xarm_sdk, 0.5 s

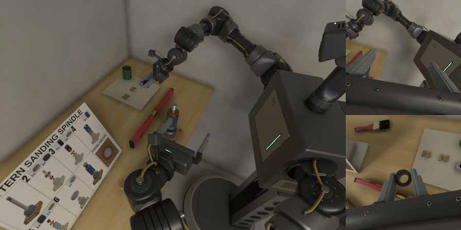R 641 -230 214, 63 13 -77, 21 -98 0, 31. L 431 150 400, -37 -93 -7, -92 36 14, 110. Camera 473 477 829, 1 -66 -75, -98 -15 11
right.set_servo_cartesian([641.0, -230.5, 213.8, 179.8, -39.8, 12.2])
right.set_gripper_position(237)
left.set_servo_cartesian([431.0, 149.9, 400.0, 115.7, -80.8, -47.1])
left.set_gripper_position(850)

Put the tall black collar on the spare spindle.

right.set_servo_cartesian([551.9, -154.2, 268.7, 180.2, -39.4, 28.9])
right.set_gripper_position(125)
left.set_servo_cartesian([431.1, 149.8, 400.0, 115.9, -80.8, -47.3])
